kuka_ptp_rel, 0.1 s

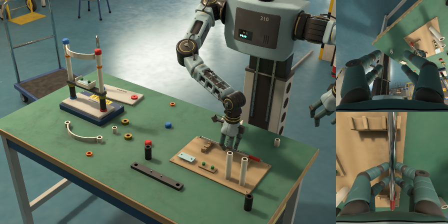R joints 64 -1 -100 71 68 -73 -103, 405 72 774, 0 0 -100, -100 0 0, 8, tips 19 -12 131, 19 13 130, -19 13 130, -19 -12 130. L joints 108 79 -107 91 -66 102 -27, 400 402 1039, -25 -30 -92, 76 -65 0, 44, tips 19 30 131, 19 -30 131, -19 -30 131, -19 30 131. Torso joints 729. Base. Camera 1660 664 1787, -69 -50 -52, -58 81 0

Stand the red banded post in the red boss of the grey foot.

R: PTP_REL {A1 1.18, A2 0.33, A3 1.02, A4 1.77, A5 0.64, A6 -2.37, A7 2.84}
R: GRIP(0.0)
L: GRIP(44.0)
